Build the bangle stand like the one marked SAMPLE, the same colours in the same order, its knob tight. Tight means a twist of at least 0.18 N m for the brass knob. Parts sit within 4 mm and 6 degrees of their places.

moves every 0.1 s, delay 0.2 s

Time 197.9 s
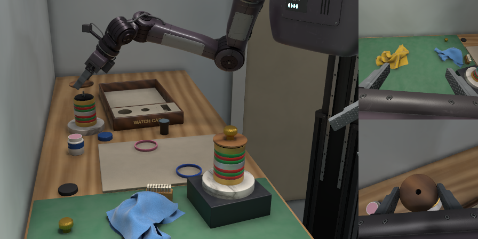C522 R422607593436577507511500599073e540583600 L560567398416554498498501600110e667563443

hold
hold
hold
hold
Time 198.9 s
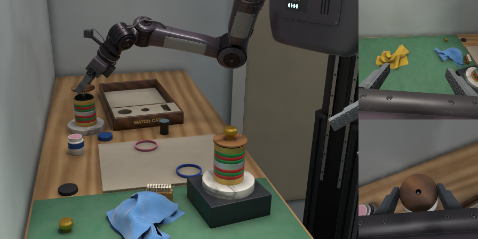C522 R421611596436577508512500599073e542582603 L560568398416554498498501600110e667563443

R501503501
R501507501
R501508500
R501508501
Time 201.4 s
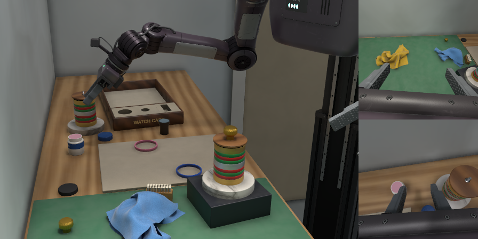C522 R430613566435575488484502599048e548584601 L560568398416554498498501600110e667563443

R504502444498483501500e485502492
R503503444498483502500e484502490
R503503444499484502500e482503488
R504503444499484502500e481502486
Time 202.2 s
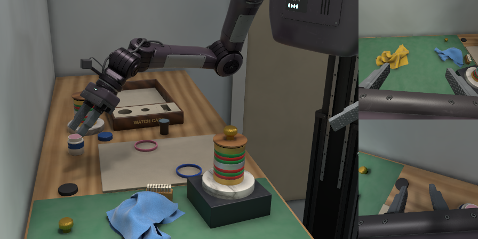C522 R434616515446571455438503579042e535586592 L560568398416554498498501600110e667563443

R505503445498484502500e477499474
R505502445498484501500e477497471
R505502445499484501500e476494468
R505502445499484502500e472489471
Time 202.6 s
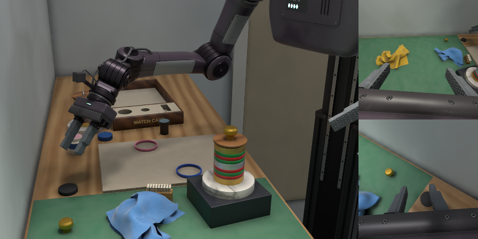C522 R436618490457569441420502561042e525585582 L560568398416554498498501600110e667564443

R506502445498483502500e468484474
R506504448498484501500e465479474
R505515458499487501500e468478477
R503526470499490501500e474479480
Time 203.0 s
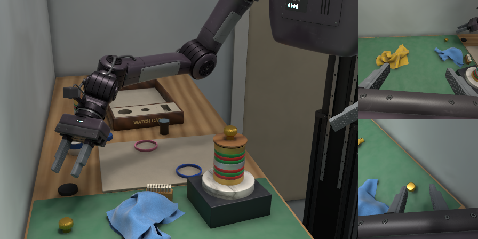C522 R438619464472567431408501538042e513581569 L560568398416554498498501600110e667563443

R501526486499494501500e483485486
R500520498e491491494
R500511503
hold
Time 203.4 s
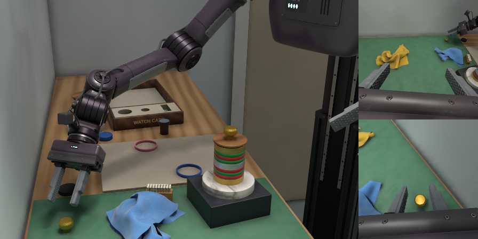C522 R439629452480566427403500526042e502573560 L560568398416554498498501600110e668564443

hold
R501500501
hold
hold
R501504501
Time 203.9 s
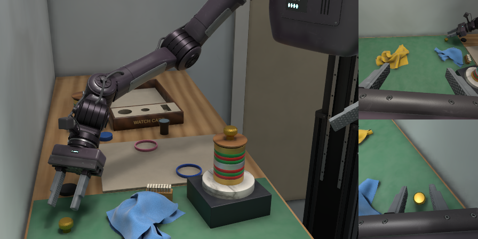C522 R439631453480566427404500526042e502572560 L560568398416554498498501600110e668563443

R501510501
R501515501
R500516501e496495492
R499515502e495495492
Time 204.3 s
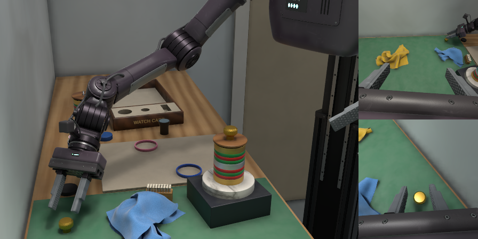C522 R440634453480566427404500526042e502572560 L560568398416554498498501600110e668563443

R499513502
R501511502
R501508501500500500500
R501504501
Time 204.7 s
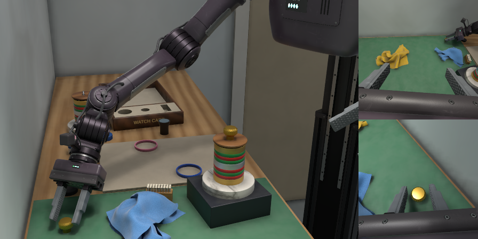C522 R439641453480566427404500526042e501571557 L560568398416554498498501600110e668564443

hold
hold
R500499502500500500482
hold
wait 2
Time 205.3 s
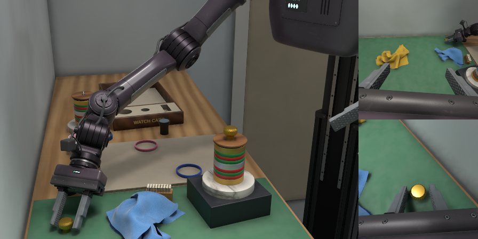C522 R439643453480566427404500526042e501571555 L560568398416554498498501600110e668564443

hold
hold
hold
R501499501500500500493
R501499501500500500504
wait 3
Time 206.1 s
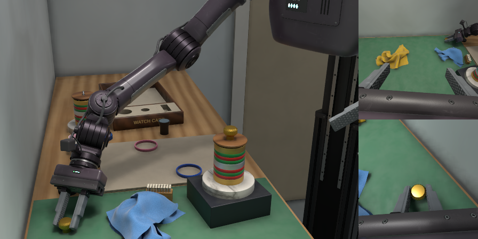C522 R439643453480566428404500526029e501571555 L560568398416554498498501600110e668564443

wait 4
R501499502
hold
R500499502
hold
hold
R501491502
R500480503
R500466507
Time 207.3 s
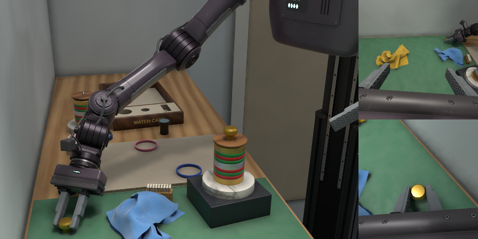C522 R439643453480566428404500526029e501571555 L560568398416554498498501600110e668564443

R500456514500501500500
R498460527500507500500
R496469538499513500500e510507540
R495478548499516500500e515508543
